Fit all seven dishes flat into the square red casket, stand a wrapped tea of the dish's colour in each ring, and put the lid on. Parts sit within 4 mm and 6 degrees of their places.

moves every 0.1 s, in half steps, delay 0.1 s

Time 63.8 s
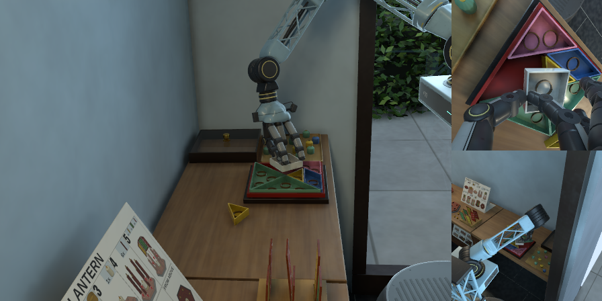C522 R531665650512597479546476415000t500488675i530594676m500508678r470595676e599523709

R498508523500476500500
R498514510
R499512503502496499500
hold
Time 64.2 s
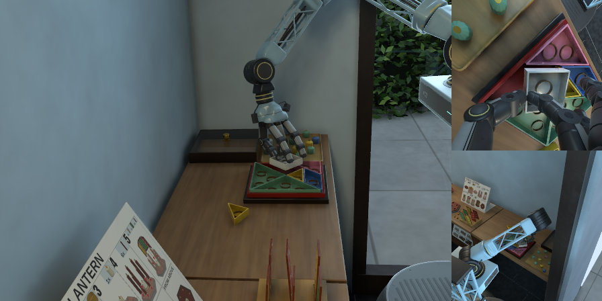C522 R531667655515597481558476423000t500488675i530594676m500508678r470595676e599528712

hold
R500498500500502500500
hold
R500502500
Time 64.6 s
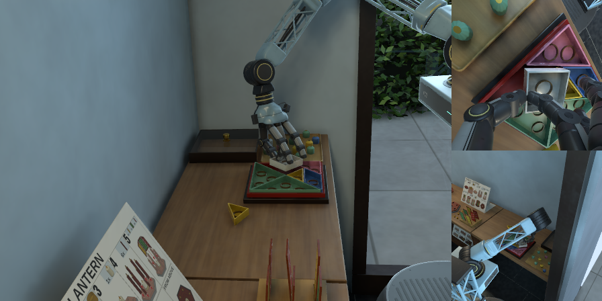C522 R531667655515597482558476422000t500488675i530594676m500508678r470595676e599528712

R500504500
R500506500
R500506500
R502508499
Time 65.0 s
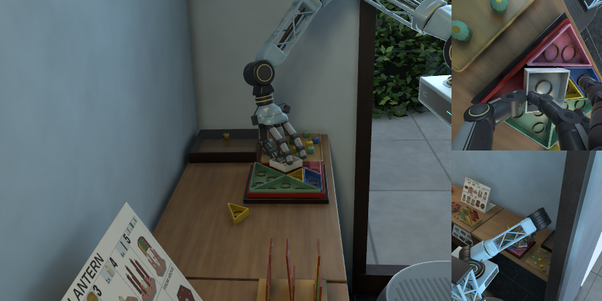C522 R530668655515597482558476422000t500488675i530594676m500508678r470595676e599528712

R502510499
R502512499499500498500
R501508497
R500506496
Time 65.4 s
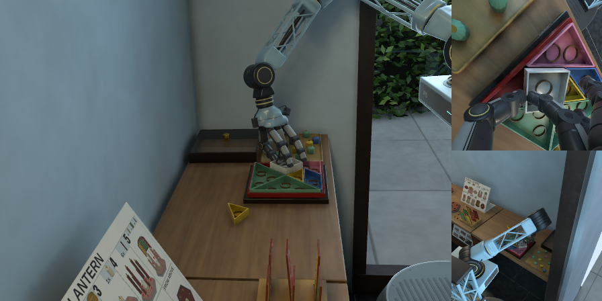C522 R531670655516597481558476422000t500488675i530594676m500508678r470595676e598529712

R500506496
R499510498
R500512500
R501510502
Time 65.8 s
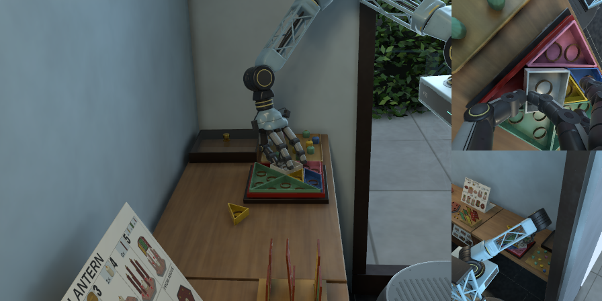C522 R531673654516597481558475422000t500488675i530594676m500508678r470595676e596531712

R504510503
R502510504
R501508502
R499506498
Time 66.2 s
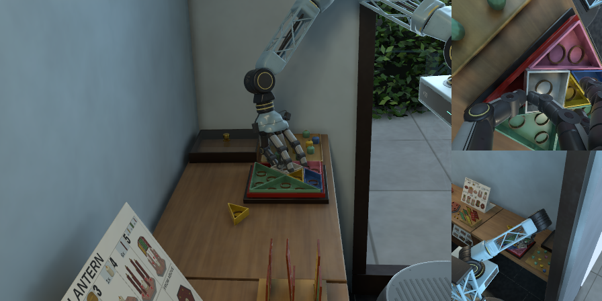C522 R531675655516597481558476422000t500488675i530594676m500508678r470595676e596532712

hold
hold
R500500500
hold
